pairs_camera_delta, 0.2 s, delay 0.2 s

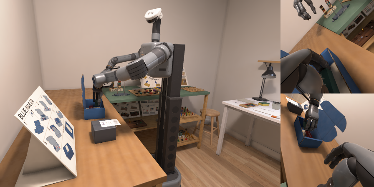R -337 -109 1488, -12 99 10, -45 3 -89, 50, tips 17 14 123, 27 80 125, 6 80 124, -13 40 67. L -312 64 1171, -13 96 25, 30 28 -91, 60, tips 16 -4 124, 27 -80 125, 6 -81 124, -15 -73 120. Base. Camera 452, 4 -97 -25

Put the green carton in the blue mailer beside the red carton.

R: position x=+0 y=+0 z=+0 thumb thumb_x=+0 thumb_y=+0 thumb_z=+0 index index_x=+0 index_y=+0 index_z=+0 middle middle_x=+0 middle_y=+0 middle_z=+0 ring ring_x=+0 ring_y=+0 ring_z=+1 | L: position x=+1 y=+41 z=+11 rotation rx=+0.2 ry=+0.4 rz=-0.2 grip=-15 thumb thumb_x=+2 thumb_y=-20 thumb_z=-1 index index_x=-1 index_y=+15 index_z=-2 middle middle_x=+0 middle_y=+5 middle_z=-1 ring ring_x=+0 ring_y=-1 ring_z=+1 | base forward=+0 left=+0 turn_left=+0.0
